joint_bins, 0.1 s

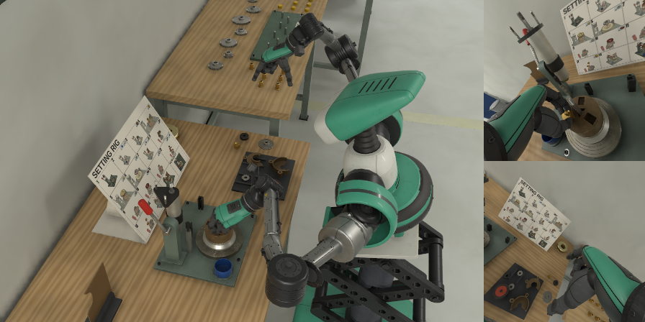R joints 135 60 -63 117 96 -109 56, 418 -202 391, 1 0 -100, 100 2 1, 70, tips 15 -11 123, 15 105 124, 6 44 75, -10 40 66, -21 39 60. L joints 119 65 -103 142 48 -92 110, 470 196 109, 18 -4 -98, -85 -51 -13, 11, tips 16 -35 124, 24 -60 125, 6 -61 124, -10 -43 56, -22 -42 51. Torso joints 140. Base. Camera 158 1183 1321, 18 -72 -67, -97 -26 1

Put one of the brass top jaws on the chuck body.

128 128 128 128 128 128 128 188 128 128 128 128 128 128 128 128 128 128 128 128 128 128 128 129 121 131 117 143 126 118 0 128 128 128 128 128 128 128 128 128 128 128 128 128 128 128 128 128 128 128
